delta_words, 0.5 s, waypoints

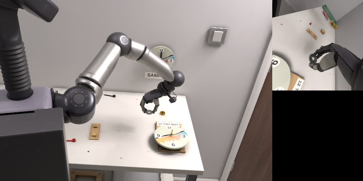R 103 714 951, 0 100 0, -99 0 17, 24, tips 14 19 104, 20 57 105, 6 55 105, -8 36 47. Base. Camera 830, 3 54 84, 100 -6 0

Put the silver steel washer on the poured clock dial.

R right 99 down 6 near 77 cw 21 close 15t501507499i499494499m500499500r500500500
